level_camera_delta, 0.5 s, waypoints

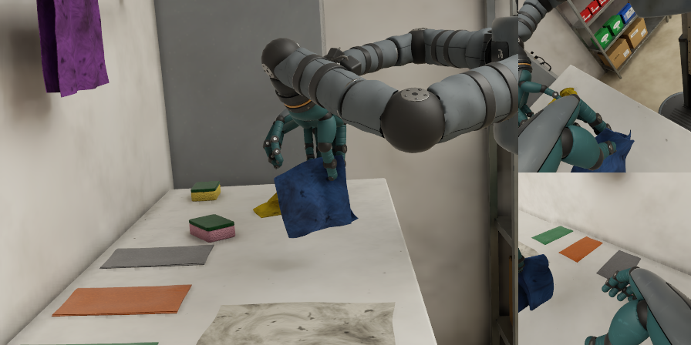R 61 235 1325, 8 85 -52, -99 -1 -16, 70, tips 15 4 124, 21 89 125, 4 89 125, -13 90 122, -27 91 109. L 108 229 1130, 6 100 -3, -49 0 -87, 1, tips 16 -35 124, 21 -50 126, 8 -51 125, -13 -47 122, -27 -48 109. Camera 401, -2 19 98, 100 8 0

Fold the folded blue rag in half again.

R513503508477527499501t500500500i500500500m500500500r500500500l500500500 L473488495496458491499t506456475i497526486m497510494r502505497l500499500
